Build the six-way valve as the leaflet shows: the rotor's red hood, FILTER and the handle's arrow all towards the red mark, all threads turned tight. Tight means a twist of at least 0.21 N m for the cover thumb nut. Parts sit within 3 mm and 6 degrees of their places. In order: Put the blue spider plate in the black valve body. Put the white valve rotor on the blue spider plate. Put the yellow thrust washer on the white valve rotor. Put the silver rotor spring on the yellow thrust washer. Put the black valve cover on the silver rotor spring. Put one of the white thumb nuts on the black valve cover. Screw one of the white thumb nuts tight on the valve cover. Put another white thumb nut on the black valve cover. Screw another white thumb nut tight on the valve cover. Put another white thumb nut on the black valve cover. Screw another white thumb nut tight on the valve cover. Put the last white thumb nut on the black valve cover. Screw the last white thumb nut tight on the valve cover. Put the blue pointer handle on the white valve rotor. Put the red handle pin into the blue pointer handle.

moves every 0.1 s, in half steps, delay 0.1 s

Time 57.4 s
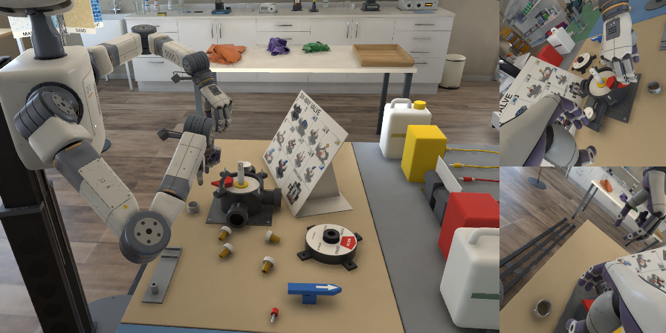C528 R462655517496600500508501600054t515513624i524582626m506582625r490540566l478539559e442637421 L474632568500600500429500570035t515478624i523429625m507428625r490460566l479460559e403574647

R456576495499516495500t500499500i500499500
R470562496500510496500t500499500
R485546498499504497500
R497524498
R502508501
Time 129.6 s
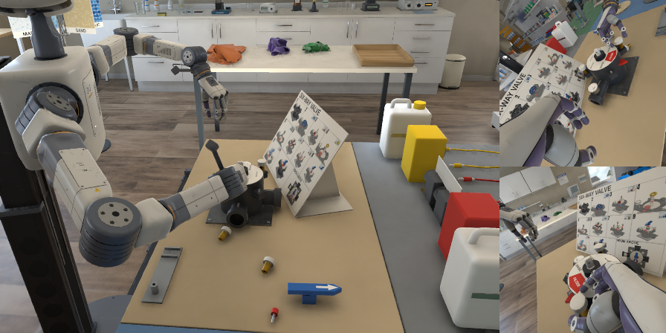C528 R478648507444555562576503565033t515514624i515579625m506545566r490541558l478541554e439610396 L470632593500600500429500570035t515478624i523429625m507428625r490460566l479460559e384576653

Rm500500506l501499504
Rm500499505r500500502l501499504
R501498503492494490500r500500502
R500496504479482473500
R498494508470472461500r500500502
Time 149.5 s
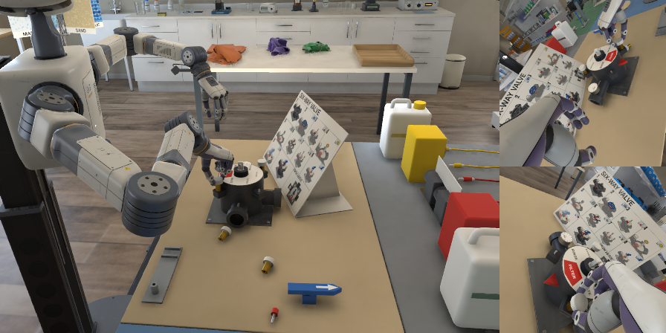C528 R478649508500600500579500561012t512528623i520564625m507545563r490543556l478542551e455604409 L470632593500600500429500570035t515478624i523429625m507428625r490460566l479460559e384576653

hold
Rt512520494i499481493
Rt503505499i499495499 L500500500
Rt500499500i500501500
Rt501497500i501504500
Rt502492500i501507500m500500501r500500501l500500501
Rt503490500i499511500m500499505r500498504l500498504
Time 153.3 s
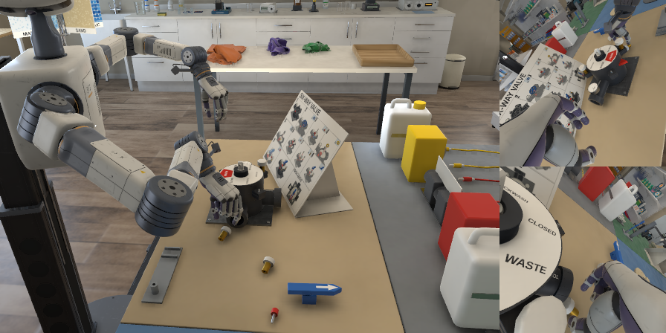C528 R483667484494599487589500454028t515517625i515576625m507543575r490540566l479539560e458613420 L470632593500600500429500570035t515478624i523429625m507428625r490460566l479460559e384576653

R499540502503500499500
R500540500
R500534500500500500500
R500522500
R500510500
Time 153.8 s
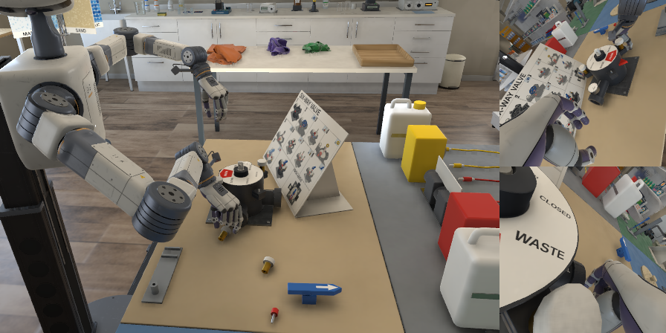C528 R483676485494599488589500454028t515517625i515576625m507543575r490540566l479539560e457617420 L470632593500600500429500570035t515478624i523429625m507428625r490460566l479460559e384576653

R500504500
hold
Rt500506500i500495500
hold
hold
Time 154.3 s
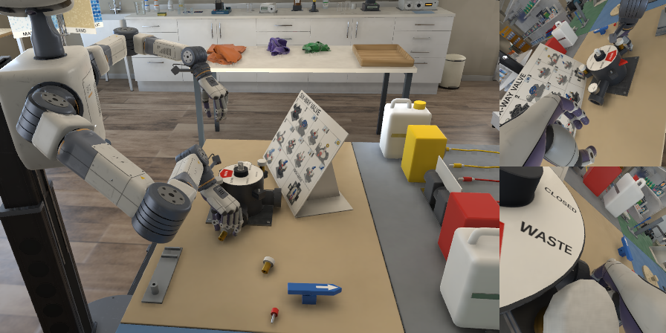C528 R483677485494599488589500454022t515521625i515573625m507543575r490540566l479539560e456617420 L470632593500600500429500570035t515478624i523429625m507428625r490460566l479460559e384576653

Rt500505500i500496500
Rt500504500i500496500
Rt500505500i500496500
Rt500505500i500496500
Rt500505500i500495500
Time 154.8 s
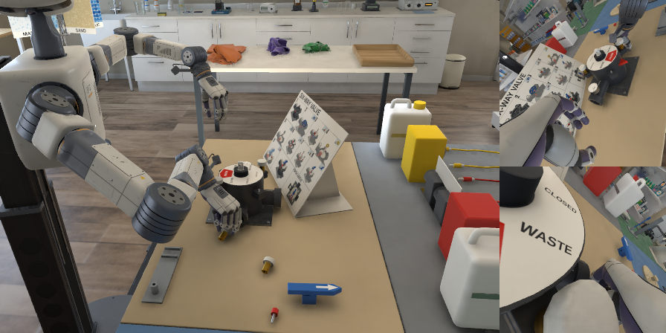C528 R483677485494599488589500454014t515527625i515569625m507543575r490540566l479539560e456617420 L470632593500600500429500570035t515478624i523429625m507428625r490460566l479460559e384576653

Rt500505499i500495499m500500499
Rt501510497i501490497m500500497r500500497l500500498
R500500500t501514496i502486496l501500497
Rm500500497r500500497
Rt501515496i502486497m500500497r500500497l501501497
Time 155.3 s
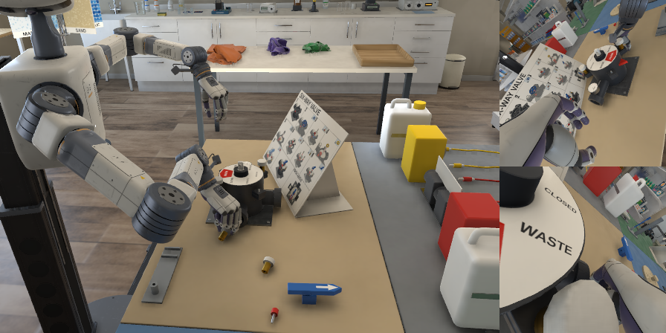C528 R483677485494599488589500454012t515528625i515567625m507544572r490540563l479539557e456617420 L470632593500600500429500570035t515478624i523429625m507428625r490460566l479460559e384576653

Rm500500497r500500497
Ri502486496m500500497l500500498
Rm500500497r500501497l500500498
R500492500
R500478500m500500497r500501497l500501498
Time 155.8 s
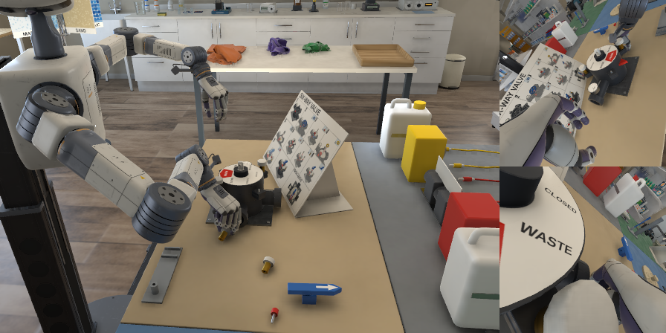C528 R483677485494599488589500454012t515528625i515567625m507544567r490541559l479540554e456617420 L470632593500600500429500570035t515478624i523429625m507428625r490460566l479460559e384576653

R503454502505496499500e505474487
R507430504514486496500m500500497r500501498l500501498e502458473
R517404507525474494500 L500500500
R522388513536462491500
R529386515545454491500m500501499r499501499l500501499
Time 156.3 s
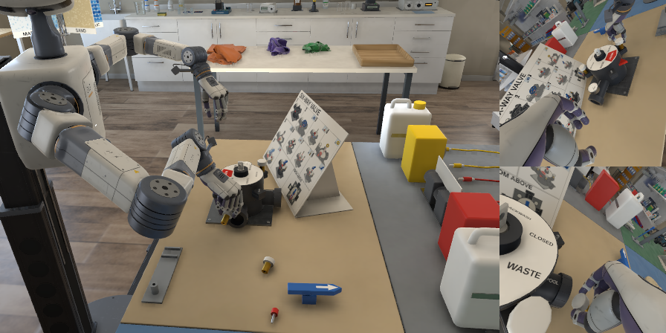C528 R487657487499600503595502470012t515528625i515567625m507544564r490542557l478541551e455607410 L470632593500600500429500570035t515478624i523429625m507428625r490460566l479460559e384576653

R532402517548450494500
R535424519552448498500
R537452520555448502500e440464437
R538476518554450507500
R536492517550454509500
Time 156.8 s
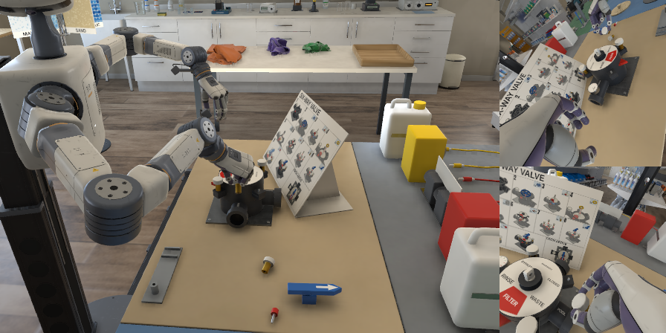C528 R494640494488589543598506517013t515528625i515567625m507545563r489542556l478542551e441596393 L470632593500600500429500570035t515478624i523429625m507428625r490460566l479460559e384576653

R537500515545458510500
R539506516541460513500e507540516
R538508518539462516500e516570535
R537512520540460519500e528582554
R540512523541456524500
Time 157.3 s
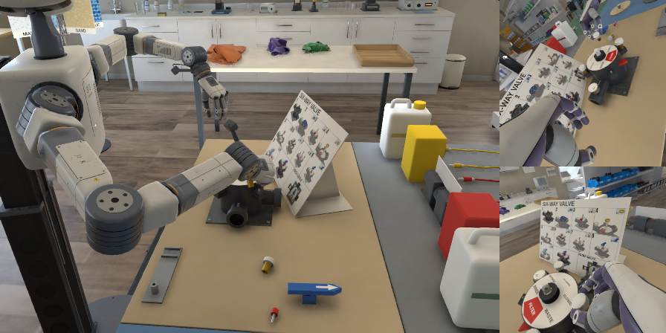C528 R503641499458566562585505553013t515528625i515567625m507545563r489542556l478542551e444607399 L470632593500600500429500570035t515478624i523429625m507428625r490460566l479460559e384576653

R539512525540454526500
R531510526534460525500
R521512519524470519500
R512518512513482510500
R505520503507492504500
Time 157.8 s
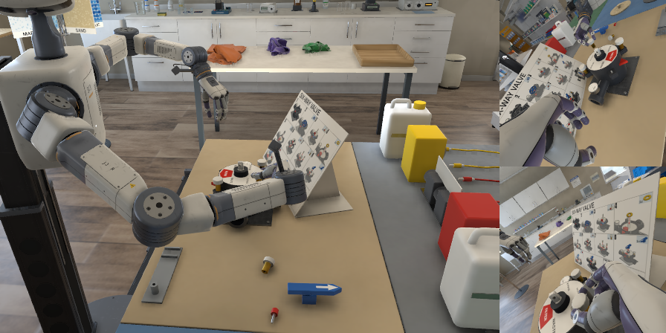C528 R509643504429539558564502577013t515528625i515567625m507545563r489542556l478542551e455619420 L470632593500600500429500570035t515478624i523429625m507428625r490460566l479460559e384576653

R501514498
hold
hold
R499504502
R499508502502500501500
R500512500504500500500
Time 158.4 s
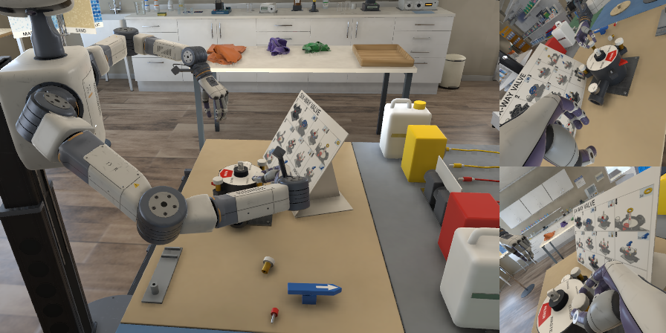C528 R509645504428538558563502577013t515528625i515567625m507545563r489542556l478542551e456620422 L470632593500600500429500570035t515478624i523429625m507428625r490460566l479460559e384576653

R500514500
R500514500502500501500t503515495r500501500
R500514500
hold
hold
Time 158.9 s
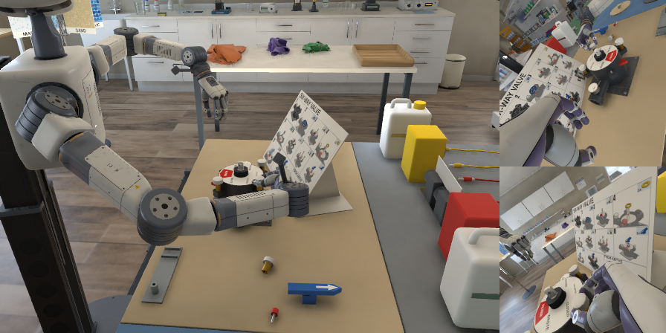C528 R508648504428536559563500577013t516528624i515566625m507545563r490543556l478542551e455622423 L470632593500600500429500570035t515478624i523429625m507428625r490460566l479460559e384576653

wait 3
Rt501508498i501494498
Rt500501500i500500501
Rt500498500i500502500
Rt500496500i500504500
Rt500489500i500511500m500499503r500499502l500499501
Rt500485500i500514500m500499506r500500504l501497503
Rt500489500i500510500r500499504l500499504
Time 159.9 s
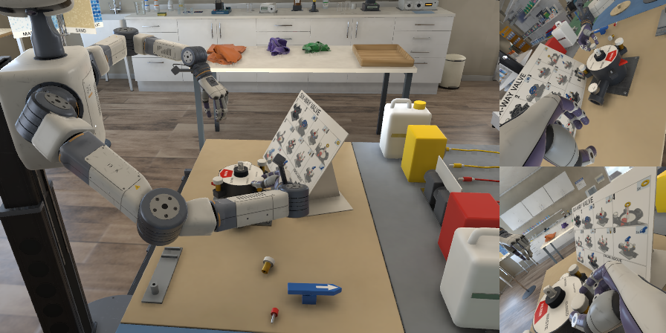C528 R509648504428537559563500577024t515520624i515574625m507544564r490542557l478541551e455622423 L470632593500600500429500570035t515478624i523429625m507428625r490460566l479460559e384576653

Rt500495500m499500506r500498507l501499503
Rm499500506l501500506
Rr500500503
R497498501492500490500r500500502
R496494502479500473500
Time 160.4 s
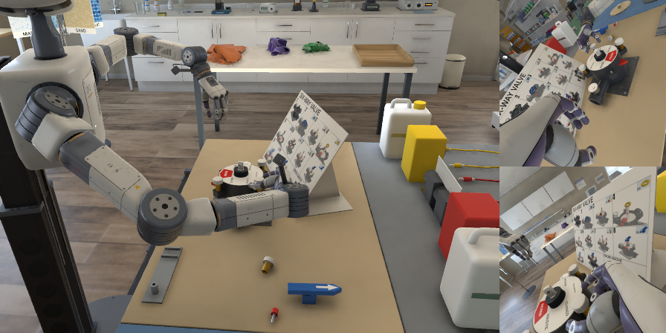C528 R509648504428537559563500577036t515512624i515581625m506543573r490541564l479539559e455622423 L470632593500600500429500570035t515478624i523429625m507428625r490460566l479460559e384576653

R496490502470500461500
R495490504465500456500e498454460
R495492504464500455500r500500501
R494492503464500455500
R492494502465500456500
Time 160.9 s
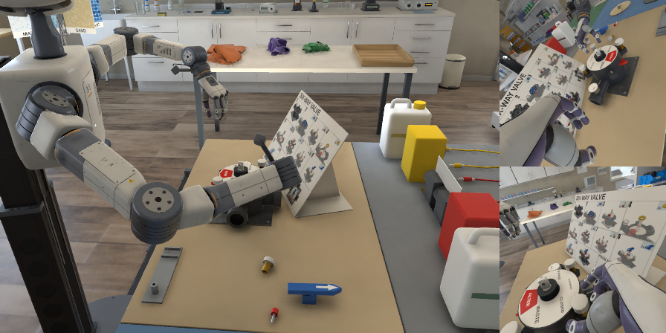C528 R508648504447574543563500577036t515512625i516581625m506543574r490541566l479539559e455611413 L470632593500600500429500570035t515478624i523429625m507428625r490460566l479460559e384576653

R490494501465500456500
R488494500464500458500
R485494498463500457500
R484496495464500455500
R484498495465500456500
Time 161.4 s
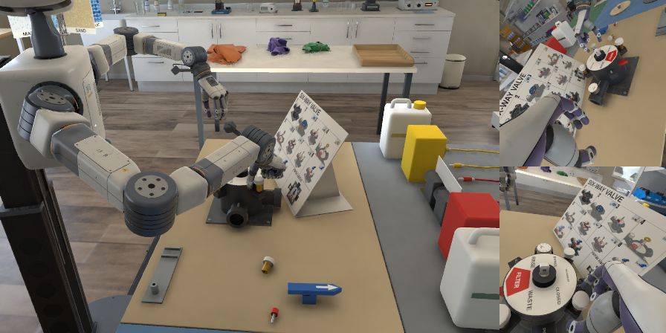C528 R506648503481597515563501577036t515512625i516581625m506543574r490541566l479540559e455602408 L470632593500600500429500570035t515478624i523429625m507428625r490460566l479460559e384576653

R493498480474500466500
R509500454485500482500
R512502444
R500502453i499495500
R480500483
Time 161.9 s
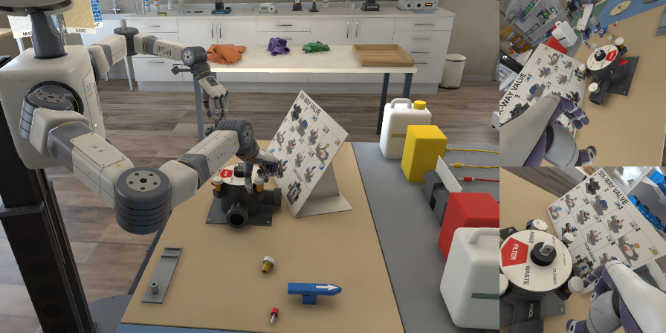C528 R507648494501600499564500577036t515512625i515582625m506543574r490541566l479540559e451600403 L470632593500600500429500570035t515478624i523429625m507428625r490460566l479460559e384576653

R462500513i500499500e495494492
R454500538
R454500554i502501500
R461502565i502507501m500500501
R492504549i501513501
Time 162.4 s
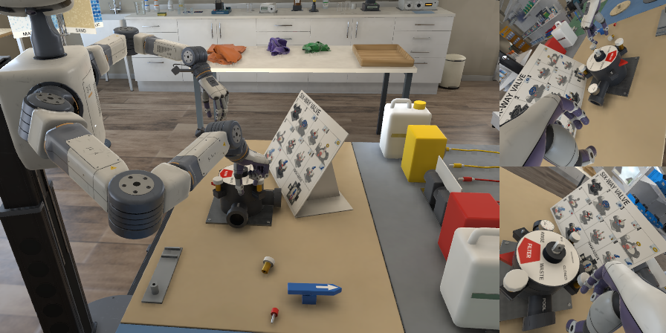C528 R498647499501600500564499577032t515512625i515575625m506543574r490541566l479540559e453600405 L470631592500600500429500570035t515478624i523429625m507428625r490460566l479460559e384576653

R521502519i500504500
R541500485i499500500
R547500460
R542500448
R530500446i499493500
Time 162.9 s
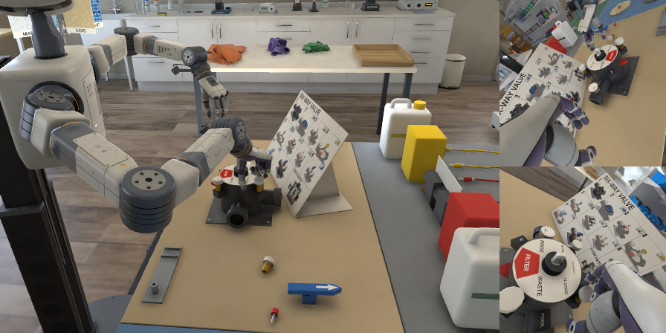C528 R504648499500600500563500578040t515512625i516589625m506543574r490541566l479540559e453600406 L470632593500600500429500570035t515478624i523429625m507428625r490460566l479460559e384576653

R506500459i500490500
R481500484i500496500
R460500513i499500500
R454500535i500501500
R454502554
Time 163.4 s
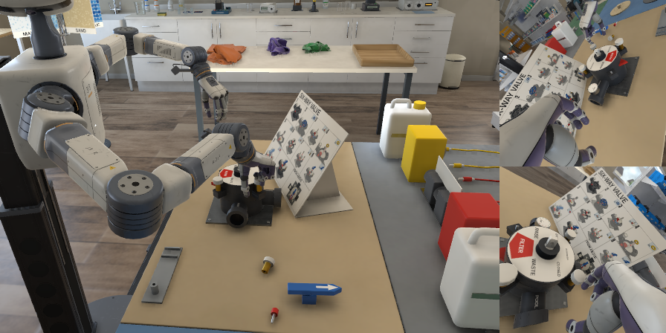C528 R503647493501600499564500577034t515512625i513578625m506543574r490541566l479540559e450600402 L470632593500600500429500570035t515478624i523429625m507428625r490460566l479460559e385576653

R462502564i502507501e526508531
R492504549i501513501
R522502518i500505500
R539502486i499500500
R544498461
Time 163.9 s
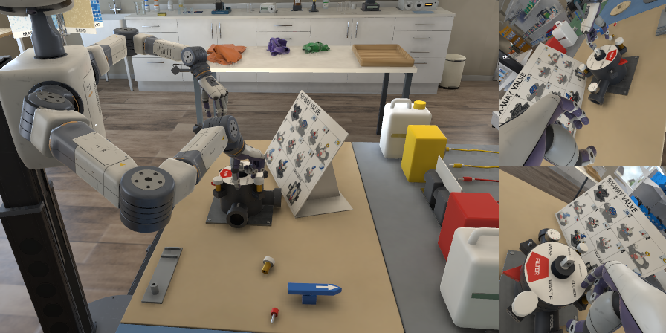C528 R500648503500600499563500577036t515512625i516583626m506543574r490541566l479540559e454601407 L470632594500600500429500570035t515478624i523429625m507428625r490460566l479460559e384576653

R542498448
R532500447i499493500
R507502457i500489500
R481500484i500496500
R461500512i500500499
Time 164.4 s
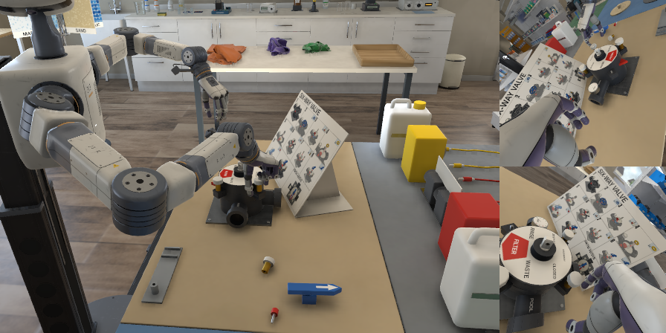C528 R506648492500600500563500577035t515512625i515580626m506543574r490541566l479540559e450599402 L470632593500600500429500570035t515478624i523429625m507428625r490460566l479460559e384576653

R453500537i500501500
R454502554i501502500
R465502563i502508501
R493504547i501513501
R520502517i500504500
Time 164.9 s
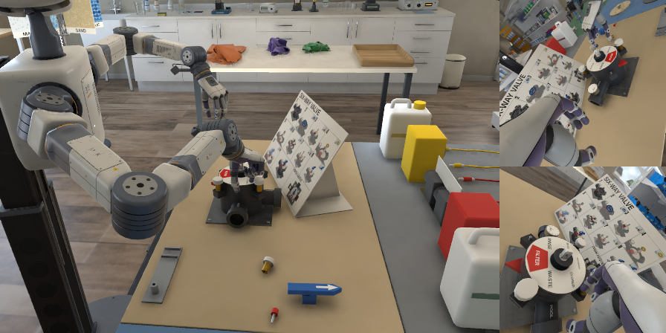C528 R497648502501600500564500577035t515512625i515581625m506543574r490541566l479540559e453602406 L469632593500600500429500570035t515478624i523429625m507428625r490460566l479460559e384576653

R540500484i499500500e504490500
R537500473e498488492
R522498483
Ri499494500
R503500495500502500500i499491500
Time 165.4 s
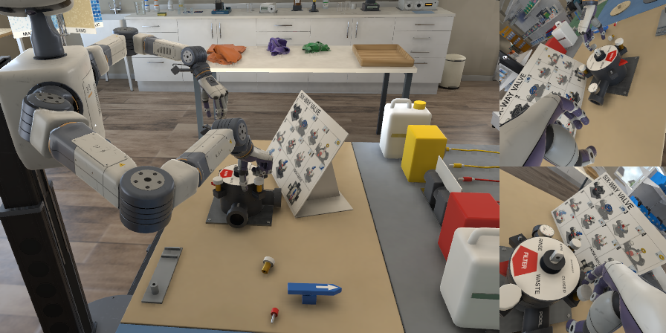C528 R504648501500600500563500578039t515512625i516588625m506543574r490541566l479540559e454600407 L470632593500600500429500570035t515478624i523429625m507428625r490460566l479460559e384576653

Ri499491500
Ri499490500
Ri499489499
Ri499488499
Ri499487499
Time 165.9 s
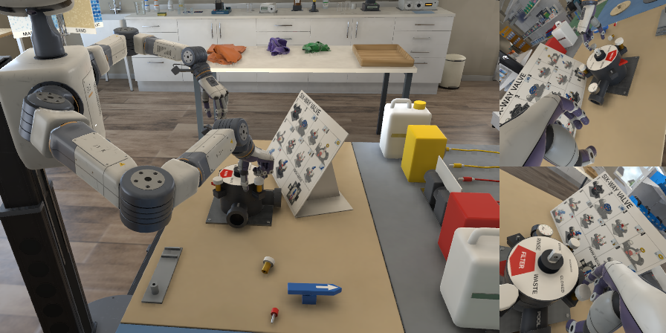C528 R504648501500600500563500578038t515512625i515586625m506543574r490541566l479540559e454600407 L470632593500600500429500570035t515478624i523429625m507428625r490460566l479460559e384576653

Ri500486499
Ri500486499
Ri501485499
R501500487i501484499
R515500467
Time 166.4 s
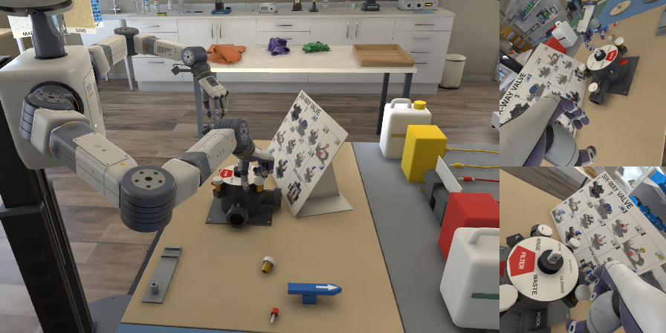C528 R504648501500600500563500578038t515512625i515586625m506543574r490541566l479540559e454600407 L470632593500600500429500570035t515478624i523429625m507428625r490460566l479460559e384576653

R521500449i501483499
R508500451i501482499
R483500474i501490499
R466500506i500507501
R456500532i499511501
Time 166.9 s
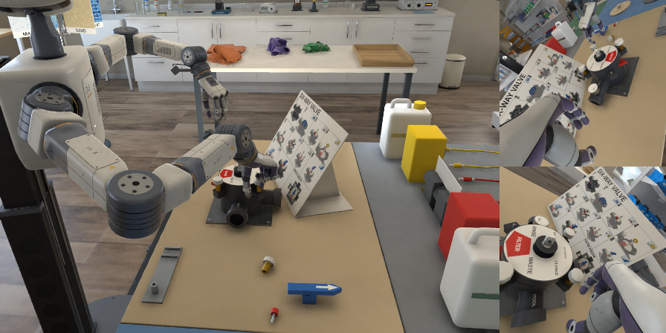C528 R504648493501600500564500577030t515512625i516570624m506543574r490541566l479540559e450599402 L470632593500600500429500570035t515478624i523429625m507428625r490460566l479460559e384576653

R457502549i499511501
R464502558i500512501
R488504548i500516501
R513502526i500508500
R534500494i500501500
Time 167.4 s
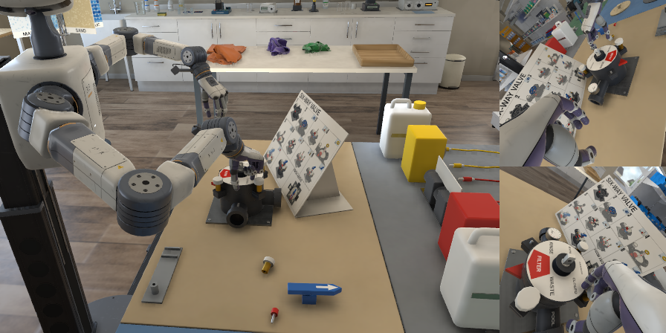C528 R499648503500600499564500577037t515512625i515584625m506543574r490541566l479540559e454602407 L470632593500600500429500570035t515478624i523429625m507428625r490460566l479460559e384576653

R544500468i500498500
R545500452i500497500
R535500444
R514502453i499490500e481484473
R487502474i500493500
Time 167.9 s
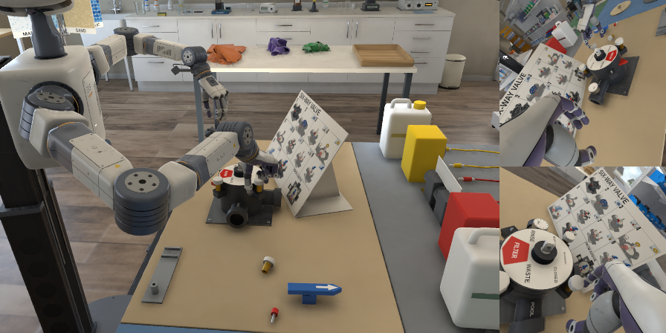C528 R507648494500600500564500577036t515512625i515582625m506543574r490541566l479540559e451599403 L470632593500600500429500570035t515478624i523429625m507428625r490460566l479460559e384576653

R466500506i500499500
R454498531
R455500548i500502500
R459500562i502506501
R485502554i501513501
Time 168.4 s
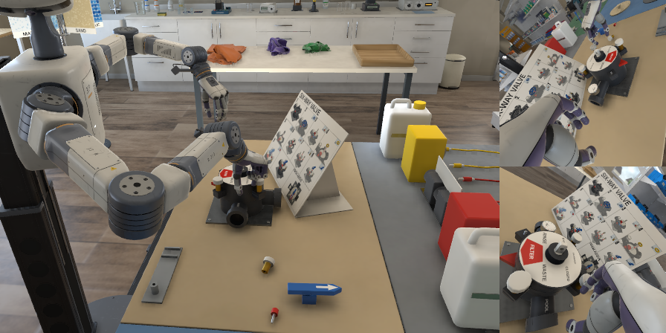C528 R497648499501600500564499577033t515512625i515576625m506543574r490541566l479540559e452600404 L470631592500600500429500570035t515478624i523429625m507428625r490460566l479460559e384576653

R515504530
R535502495i500501500
R544500468
R543498451
R535500444i498495500
